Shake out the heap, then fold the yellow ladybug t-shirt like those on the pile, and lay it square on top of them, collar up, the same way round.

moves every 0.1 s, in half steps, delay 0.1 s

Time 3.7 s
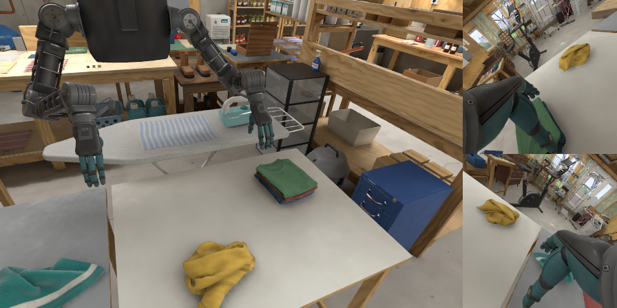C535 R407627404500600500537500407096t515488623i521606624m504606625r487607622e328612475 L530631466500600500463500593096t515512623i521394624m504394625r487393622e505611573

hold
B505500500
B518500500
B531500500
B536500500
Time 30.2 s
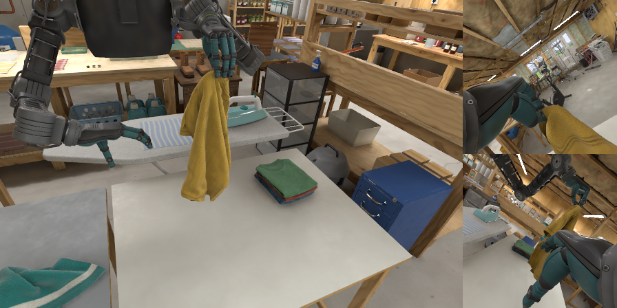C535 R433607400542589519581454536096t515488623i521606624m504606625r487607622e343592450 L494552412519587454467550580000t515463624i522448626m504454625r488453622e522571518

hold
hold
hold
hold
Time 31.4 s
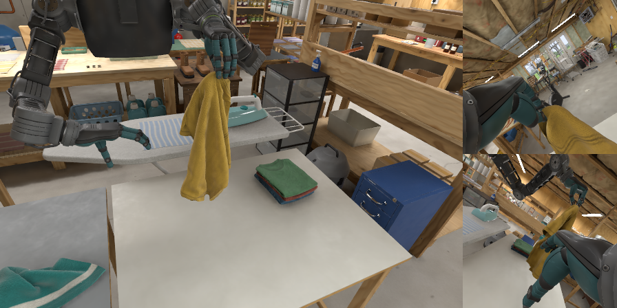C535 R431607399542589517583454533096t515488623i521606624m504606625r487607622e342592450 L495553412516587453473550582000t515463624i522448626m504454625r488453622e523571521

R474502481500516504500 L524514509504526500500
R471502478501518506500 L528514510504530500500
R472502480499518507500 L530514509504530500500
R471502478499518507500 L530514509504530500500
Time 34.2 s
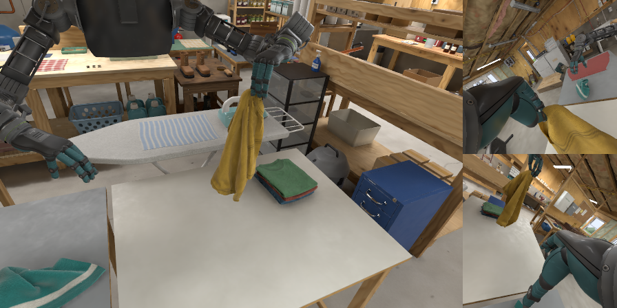C535 R404610378526597495595474483096t515488623i521606624m504606625r487607622e321591454 L519567422478593470555538575000t516463624i521448626m504455625r488453622e531567533

hold
hold
hold
hold
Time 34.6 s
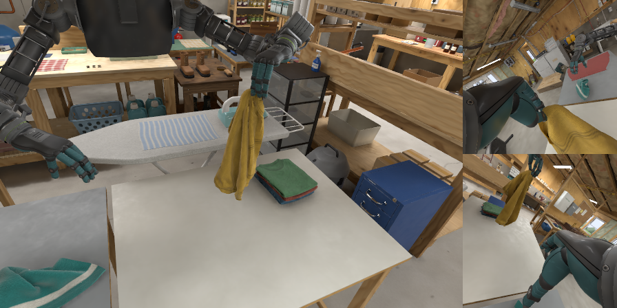C535 R404610378526597495595474483096t515488623i521606624m504606625r487607622e321591454 L519567422478593470555538575000t516463624i521448626m504455625r488453622e531567533

hold
hold
hold
hold
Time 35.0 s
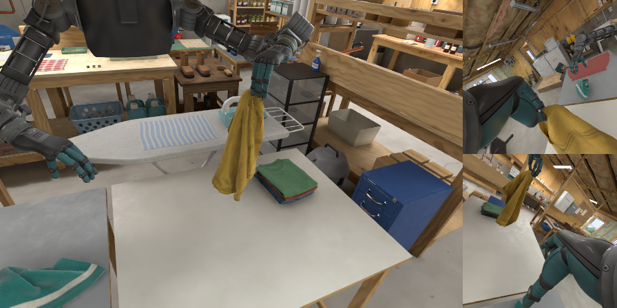C535 R404610378526597495595474483096t515488623i521606624m504606625r487607622e321591454 L519567422478593470555538575000t516463624i521448626m504455625r488453622e531567533

hold
L500504500500504500500
R499500498 L500508500500510500500
R497500497 L497514499500516500500
R497498497501502502500 L493520499502522499500
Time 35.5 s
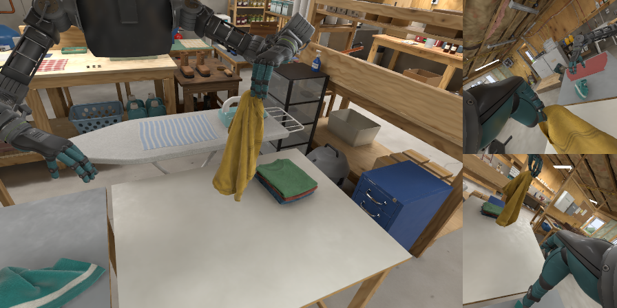C535 R404610378526597495595474483096t515488623i521606624m504606625r487607622e321591454 L519568422477593470558538572000t516463624i521448626m504455625r488453622e530567532

R495498498 L488530497504528498500
R494498496501502502500 L482538495503530497500
R493500494 L478544494501532497500
R493500494501504502500 L473548494502530499500
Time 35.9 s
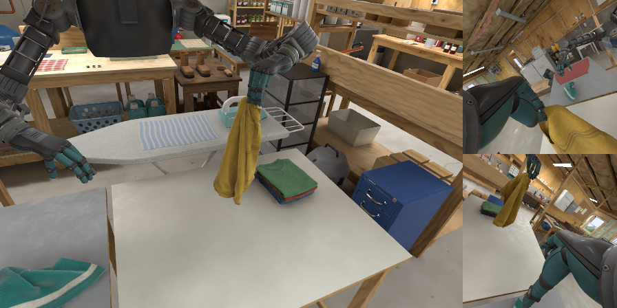C535 R403609377524597496595475481096t515488623i521606624m504606625r487607622e321591453 L516575421473593477572535560000t517463624i521448626m504455625r488453622e527568525

R493500494 L469552494504524498500
R493502494501504502500 L464558492503516497500
R492504492501504502500 L452568490503510497500
R492506491501506502500 L442574486501506497500e484530498
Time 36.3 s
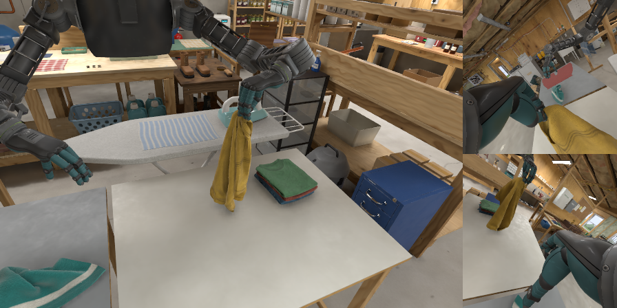C535 R402610376523597495595476479096t515488623i521606624m504606625r487607622e320590453 L510586420471594483581534549000t517463624i521448626m504455625r488453622e523571520

R491506489 L433580486501506497500
R491506489501504502500 L427582483501506497500
R492506491499504503500 L423584483501506497500
R491508493500506504500 L423582483
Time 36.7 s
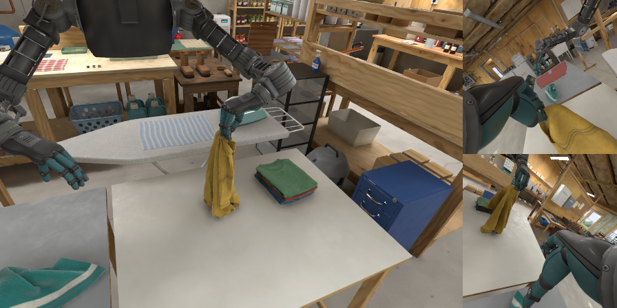C535 R400611374522597495594478476096t515488623i521606624m504606625r487607622e320590453 L495603417472595485583532545000t517463624i521448626m504455625r488453622e518579519

R492508497 L427582483501504497500
R494506496501504502500 L430578484
R494504496501504502500 L432576484501502497500
R495504498501504502500 L431576486503500497500
